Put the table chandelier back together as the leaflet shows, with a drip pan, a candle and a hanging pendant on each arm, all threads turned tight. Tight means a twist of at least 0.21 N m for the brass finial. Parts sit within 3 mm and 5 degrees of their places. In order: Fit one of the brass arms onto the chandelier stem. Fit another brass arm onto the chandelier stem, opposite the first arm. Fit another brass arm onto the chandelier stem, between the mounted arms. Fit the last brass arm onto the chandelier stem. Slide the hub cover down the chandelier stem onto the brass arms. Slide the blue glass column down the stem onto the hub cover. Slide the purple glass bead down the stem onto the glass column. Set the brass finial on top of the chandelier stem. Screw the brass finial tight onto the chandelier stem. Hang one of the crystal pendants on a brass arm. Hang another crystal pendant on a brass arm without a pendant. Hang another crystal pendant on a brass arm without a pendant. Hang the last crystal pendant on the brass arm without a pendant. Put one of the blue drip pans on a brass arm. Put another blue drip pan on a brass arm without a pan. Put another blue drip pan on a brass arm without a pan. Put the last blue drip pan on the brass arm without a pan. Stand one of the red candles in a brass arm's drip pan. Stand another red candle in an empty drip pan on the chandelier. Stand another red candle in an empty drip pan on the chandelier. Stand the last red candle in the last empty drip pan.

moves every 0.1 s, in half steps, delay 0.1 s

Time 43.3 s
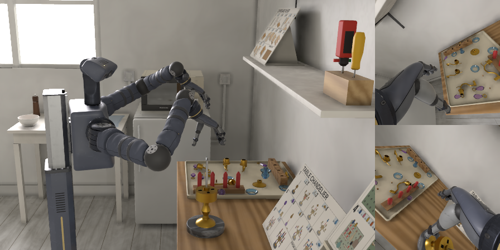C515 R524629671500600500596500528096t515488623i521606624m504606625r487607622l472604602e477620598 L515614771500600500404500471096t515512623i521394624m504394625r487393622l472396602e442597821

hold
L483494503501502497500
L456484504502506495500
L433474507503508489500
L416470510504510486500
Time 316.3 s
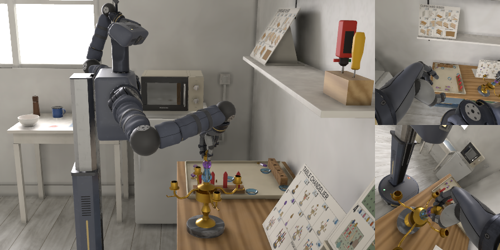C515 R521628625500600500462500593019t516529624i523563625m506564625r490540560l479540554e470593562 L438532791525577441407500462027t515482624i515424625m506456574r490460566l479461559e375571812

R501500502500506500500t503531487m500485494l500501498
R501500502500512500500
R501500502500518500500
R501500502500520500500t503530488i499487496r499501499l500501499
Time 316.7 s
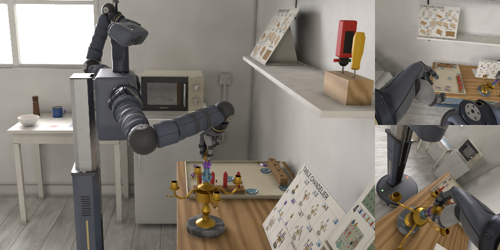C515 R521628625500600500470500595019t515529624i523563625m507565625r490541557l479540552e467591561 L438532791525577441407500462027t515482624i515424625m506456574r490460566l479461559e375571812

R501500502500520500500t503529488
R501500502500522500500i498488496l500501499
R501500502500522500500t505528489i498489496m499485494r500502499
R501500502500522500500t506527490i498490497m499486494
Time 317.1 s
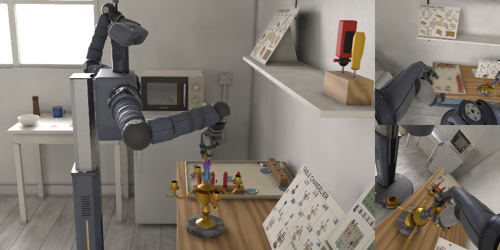C515 R521628625499600500484500599019t512530624i524562625m507565625r490542556l478541551e464588560 L438532791525577441407500462027t515482624i515424625m506456574r490460566l479461559e375571812

R503500501500520500500t507526490
R504500503500520500500i497491497
R504500503499522498500t509525491m499486494
R503500501501522497500i497492497
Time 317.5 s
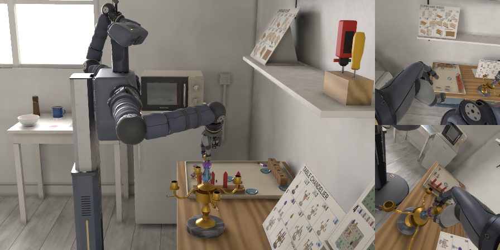C515 R521628625499600500499500600019t510530624i524562625m506565625r490543556l478542551e460584558 L437532791525577441407500462027t515482624i515424625m506456574r490460566l479461559e375571812

R503500501502522499500
R505500502500522500500t512525491
R504500500500518500500
R500500500500514500500t512526490i498490496
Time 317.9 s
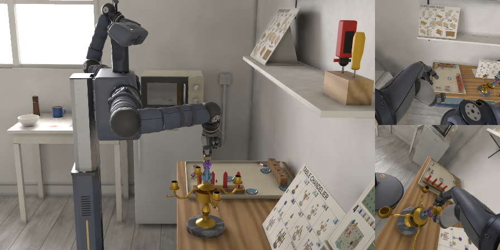C515 R521628625500600500514500599019t511530624i524563625m506564625r490543556l478542551e456578558 L438532791525577441407500462027t515482624i515424625m506456574r490460566l479461559e375571812

R498498501500510500500
Rt513527489i497487495
Rt513529489m500486494
Rt511522493i498490497m500489496
Rt504508498i500497499m500496499
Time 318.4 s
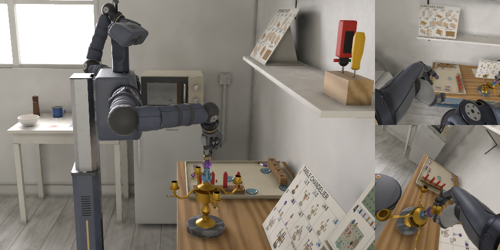C515 R521628625500600500519500598019t511530624i524563625m506564625r490543556l478542551e454576558 L438532791525577441407500462027t515482624i515424625m506456574r490460566l479461559e375571812

Rt500499500i500501500m499501500
Rt500498500i500502500m499502500
Rt501497500i500503500m500503500
Rt501497500i500504500m500504500
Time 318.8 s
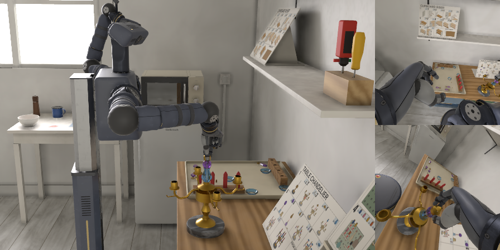C515 R521627625500600500519500598024t510527624i524566625m506567625r490543556l478542551e454576558 L438532791525577441407500462027t515482624i515424625m506456574r490460566l479461559e375570812

Rt503492500i500508500m500507500r500498504l500499504
Rt503494500i499506500m500505500r500499503l500499503
Rt503496501i499504501r500498507l501498506
Rt502499501r500499504l500499503
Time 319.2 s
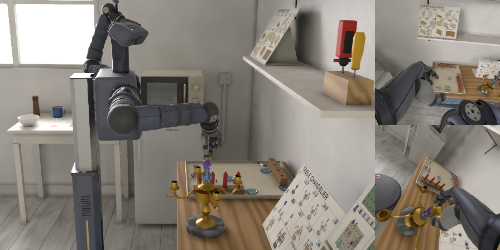C515 R521627625500600500519500598037t513520624i524573625m506573625r490542560l478540555e454576558 L438532791525577441407500462027t515482624i515424625m506456574r490460566l479461559e375571812

Rr500500504l500500503
Rt501500500r500500502l500500502
Rr500500502
Rr500500502
Rr500500502l501500501
Rr500499501
R500500500500494500500r500499501
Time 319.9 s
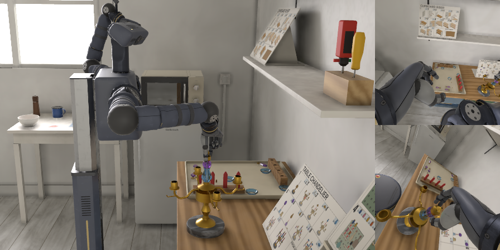C515 R521627625500600500519500598038t514520624i523573626m506573625r490541565l478539559e454576558 L438532791525577441407500462027t515482624i515424625m506456574r490460566l479461559e375571812

R500500500500490500500
R502500499500486500500
R500500500500484500500
R500500500500484500500
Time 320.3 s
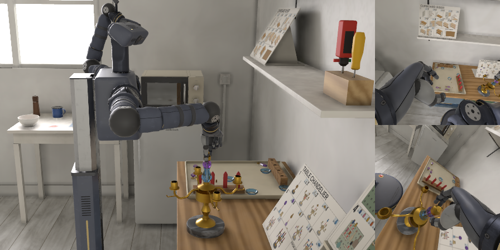C515 R521627625500600500512500599038t514520624i523573626m506573625r490540566l479540559e455578558 L438532791525577441407500462027t515482624i515424625m506456574r490460566l479461559e375571812

R500500500500484500500
R500500500500484500500
R500500500500484500500
R500500500498484501500
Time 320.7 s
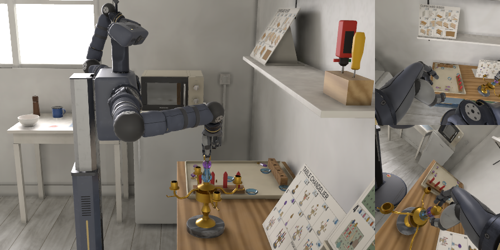C515 R521627625500600500500500600038t514520624i523573626m506573625r490540566l479540559e459582558 L438532791525577441407500462027t515482624i515424625m506456574r490460566l479461559e375571812

R501500502498484501500
R501500502500484500500
R500500500500484500500
R500500500500484500500
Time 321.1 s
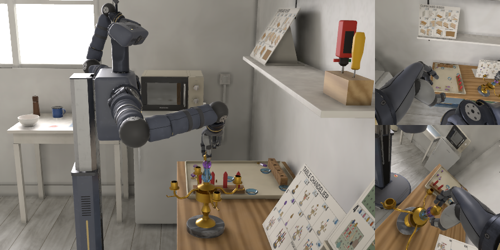C515 R521627625500600500488500599038t514520624i523573626m506573625r490540566l479540559e462586559 L438532791525577441407500462027t515482624i515424625m506456574r490460566l479461559e375571812

R500500500499484498500
R500500500500484500500
R500500500500484500500
R500500500500484500500
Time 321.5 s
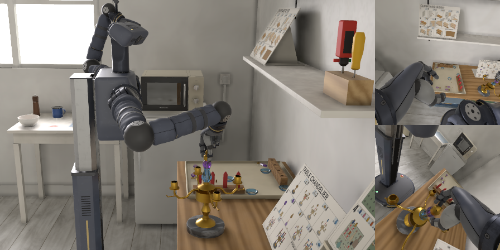C515 R521627625500600500475500597038t514520624i523573626m506573625r490540566l479540559e466590560 L438532791525577441407500462027t515482624i515424625m506456574r490460566l479461559e375571812

R500500500500486500500
R500500500500488500500
R500500500498490501500
hold
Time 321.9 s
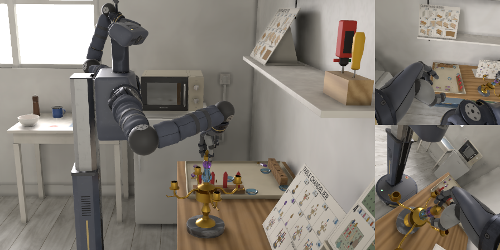C515 R521627625500600500465500594038t514520624i523573626m506573625r490540566l479540559e469593561 L438532791525577441407500462027t515482624i515424625m506456574r490460566l479461559e375571812

R500500500500498500500
hold
Rt501509500i500491500m501492500
Rt501512500i500488500m501488500
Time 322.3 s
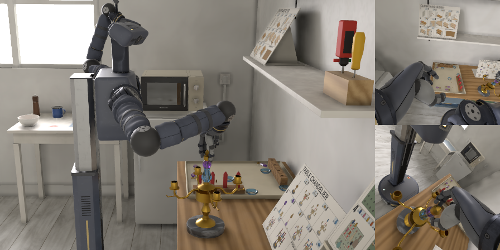C515 R521627625500600500462500593037t514520624i523573626m506573625r490540566l479540559e470594562 L438532791525577441407500462027t515482624i515424625m506456574r490460566l479461559e375571812

Rt500504500i500496500m500497500
Rt501510497i500495498m499496498r500500499
Rt502522492i499490496m499491495r500500497l500500498
Rt503534486i498483494m499485493
Rm500485494r500500497l501500497
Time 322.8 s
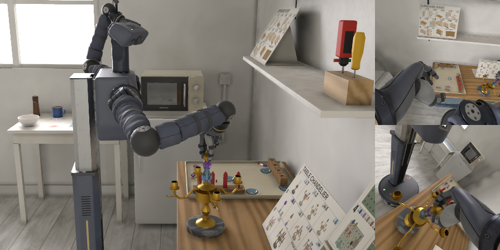C515 R521628625500600500462500593021t515529624i524564625m506565624r490540565l479540559e470594562 L438532791525577441407500462027t515482624i515424625m506456574r490460566l479461559e375571812

Ri497483494m500485494r500500497
Rt504532487l501501498
Rr500500497l500500498
Rt504532486l500500498
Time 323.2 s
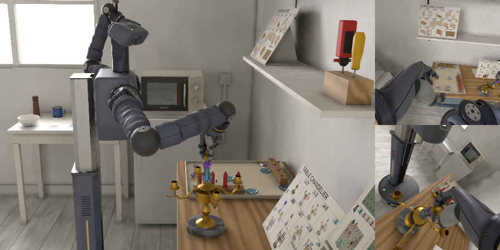C515 R521628625500600500463500593019t515530624i524563625m506564624r490540560l479540555e470594562 L438532791525577441407500462027t515482624i515424625m506456574r490460566l479461559e375571812

Rr500500497l500500498
R500500500500502500500
R498500501500508500500t504531487i497485494m499486494r500501498l500501498
R498498501500516500500
R498500501500518500500
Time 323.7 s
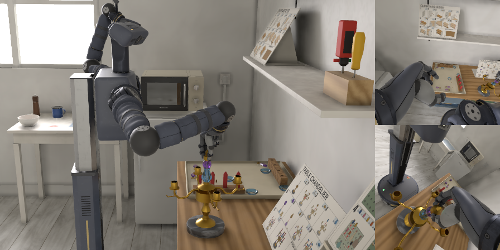C515 R521628625500600500465500594019t515530624i524564625m506564624r490540558l479540553e469593562 L438532791525577441407500462027t515482624i515424625m506456574r490460566l479461559e375571812

R501500502500518500500t505530488i498485495r499501499l500501499
R501498502500520500500
R502498503500520500500
R502500503500520500500t507529488i497486495r500502499
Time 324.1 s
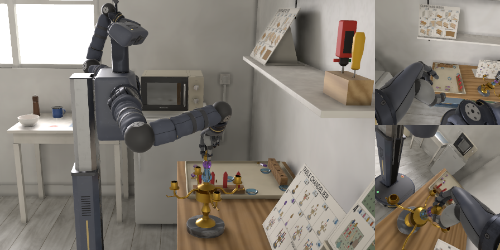C515 R521628625500600500479500598019t512530624i525563625m505565624r490541557l478542551e465589560 L438532791525577441407500462027t515482624i515424625m506456574r490460566l479461559e375571812

R501500502501520497500t508529489m500487495
R501498502501520497500t508528489i497487496
R504498503500520500500i497488496
R504500503500520500500t510527490
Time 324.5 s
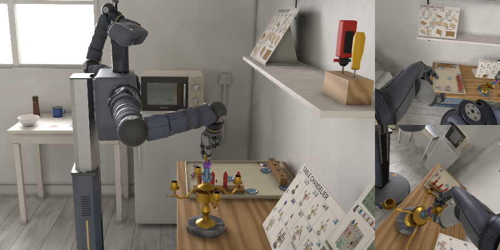C515 R521628625500600500493500600018t511530624i525562625m506565625r490543556l478542551e460584559 L437532791525577441407500462027t515482624i515424625m506456574r490460566l479461559e375571812

R504500503500518500500t511526490i497489496
R504500503500516500500t511525491m499487495
R504500503500512500500t512524491i497490496
hold
